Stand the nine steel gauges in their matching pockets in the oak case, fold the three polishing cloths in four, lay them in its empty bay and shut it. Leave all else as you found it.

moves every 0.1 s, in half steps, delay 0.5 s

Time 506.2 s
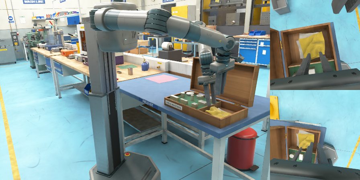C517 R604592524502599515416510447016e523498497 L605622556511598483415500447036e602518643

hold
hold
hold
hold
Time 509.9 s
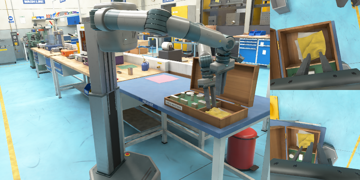C517 R603592524502599515416510447016e523498497 L605620556511598483415500447036e602516644

hold
L499488502
hold
hold
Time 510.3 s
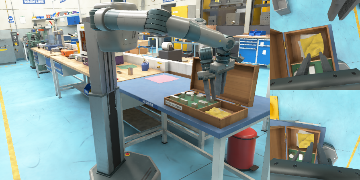C517 R603592524502599515416510447016e523498497 L605609556511598483415500447036e604510645

hold
R493498506500502500500 L496498507500496500500
R489498511498506501503 L492498515501494502500
R480500518498512501500 L487496527502488501500
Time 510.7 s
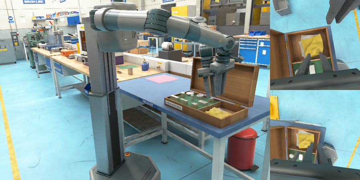C517 R603592524502599515416510447016e523498497 L605608556511598483415500447036e605508646

R472502526498516501503 L483494536503482503503
R460504536496524501500 L476492550503474503500
R452506544497530503505 L471492562502468506500
R442508553497536503500e491488490 L466492574502462508500
R437510559495538505504e489484491 L462490581502458508505
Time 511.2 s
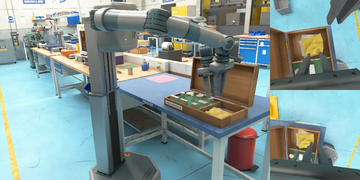C517 R602593525502599515414509449019e522498496 L604608557511598484417500445036e605508647

R432510562495540505500e493484498 L459490586505456509500e514496550
R431510565495542505504e497484497 L458490588505454509500
R431510565495544505500 L458490588505454509500
R430512563495544504505 L458490588504454507504
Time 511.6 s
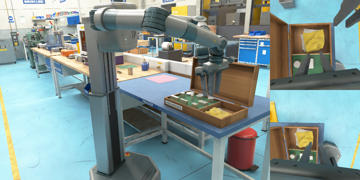C517 R596594531503599513408508462027e519496493 L600607565511598486426499433039e607507652

R428512563495544505500 L456490589504454507500
R428512563495542505504 L456488589505454509500
R429510565495542505500 L456490589505454509500
R428510563495542505504 L458490588505454509504
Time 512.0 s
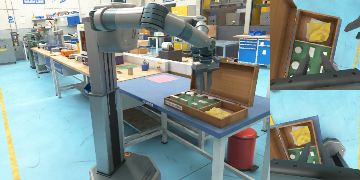C517 R585596542503600509401505486040e518493492 L593605580509599491447497415048e609507661

R430510563495544504500 L458490588505454509500
R430512563495544504504e522506519 L457490586505454509500
R433510560495542504500e522512521 L458490582504456507500
R437510557497538505500e522510521 L460490575504460507500
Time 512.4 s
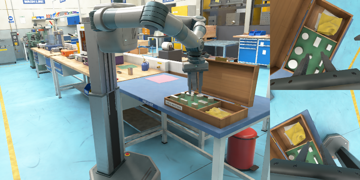C517 R575598550503600506400503506044e519492493 L588604592507600494467497406048e611507671

R445508548497532505500e520514519 L466492565504466505500
R453508540497526503503e517514516 L471494554504472505503
R465504530499520502500 L478496541504478505500
R474504520499514502500 L485496527503484503500
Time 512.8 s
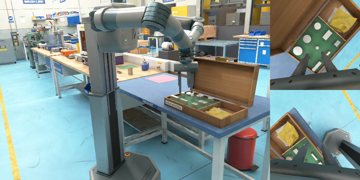C517 R565599559502600502404501528052e522493495 L582603605503600497491498400052e611508681

L490496517
R491500507500504500500
R495498504500502500500
L496498501
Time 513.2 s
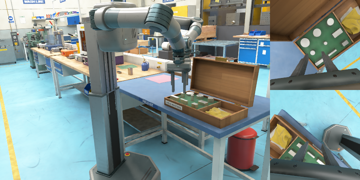C517 R557601567500600500410500544055e524495498 L577602615500600499509499400055e610509688

hold
R498498501
hold
hold
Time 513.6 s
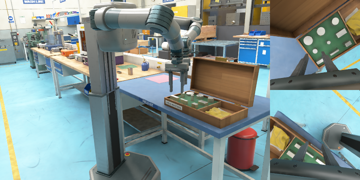C517 R556601568500600500411500546055e525496499 L576602616500600500512500401055e610509690

hold
hold
R498500499 L498498499
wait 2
L498498499 B500500502
B499502508
R498498501 B499504518
B498506529
B498508539
L499500504 B497510547
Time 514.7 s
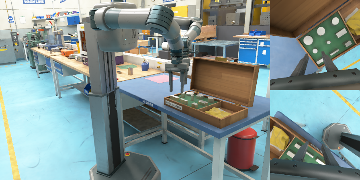C517 R556601568500600500411500546055e525496499 L576601616500600500512500401055e610509690

B497511555
B496512562
B495514569
B494515575
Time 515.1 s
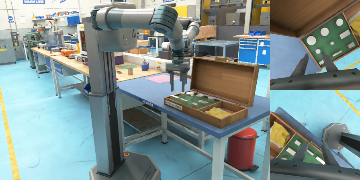C517 R560601575500600500409500541055e535496506 L577601624500600501518501402055e606509703

B494516579
B494517582
B494517584
B494517585
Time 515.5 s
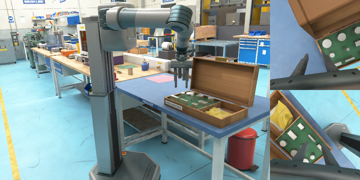C517 R571601601500600500403500523055e558496526 L578602653500600500536500407055e593509732

B494517585
B494517583
B494516580
B495515576
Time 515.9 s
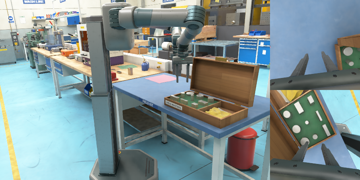C517 R576601630500600500400500503055e581496559 L573602683500600500554500416055e567509768

B495514571
B495513564
B496511557
B497510549
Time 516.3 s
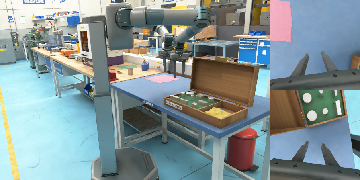C517 R575601666500600500402500478055e597496597 L559602716500600500573500432055e533509796

B498508540
B498506531
B499504521
B499502511
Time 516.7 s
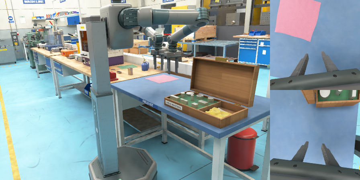C517 R567601694500600499409500460055e602496629 L542602739500600500585500447055e502509813

hold
hold
hold
hold
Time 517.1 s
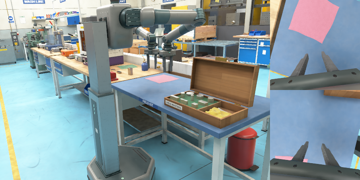C517 R561601708500600499414500450055e603496646 L531602751500600500590500457055e486509819

hold
hold
R499500504 L499500504500498500500
R501502510 L501502510500494500500
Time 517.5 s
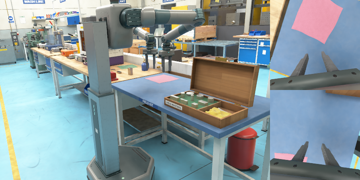C517 R560601709500600500414500449055e603496646 L530602752500600500591500458055e485509819

R504504522 L504504524500488500500
R506508536 L508508537500482500500
R507510550500498500500 L510510553500474500500
R511514563 L514514567500468500500
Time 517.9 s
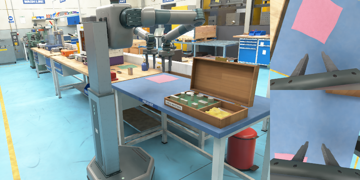C517 R560601709500600500414500449055e603496647 L529602752500600500591500458055e485509819

R512518575 L517518578500462500500
R515520583 L518520588500458500500
R516522589502498499500 L520522594502454499500
R517522591 L520520596501454498500
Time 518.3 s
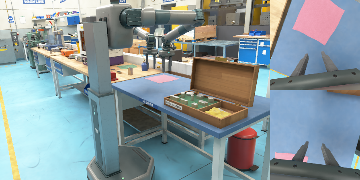C517 R561602713500600500414500449055e602497650 L530603755500600500593500464055e482509821

R517520593502498499500e466524574 L522520596501454498500
R517522591 L520520596502452499500
R517520591502498499500 L520520596500452500500
R517522591 L520522596500452500500
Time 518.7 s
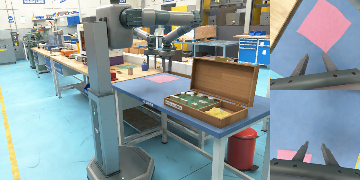C517 R564606726499600499415499448055e599500659 L534606770499600500599501486055e475510823

R519522590501498498500 L522520596502454499500e488504503
R517522591501498498500 L522520594502454499500e494502502
R517518586 L521518592502456499500
R513518579502498499500 L519518586502460499500
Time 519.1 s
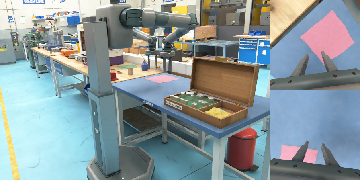C517 R566609741499600499415499447055e594504670 L537610785499600500599501512055e469511825

R512516567 L516516572502464499500
R511512555502498499500 L514512558501470498500
R507508540 L510508543501478498500
R505504528 L506504529502484499500
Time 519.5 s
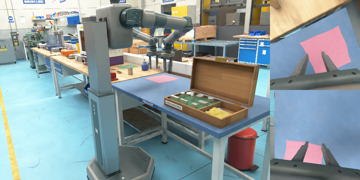C517 R569613755500600499416499446055e587509680 L541613800499600500593501536055e467511826

R502502516 L502502516
L502498506500496500500
hold
hold
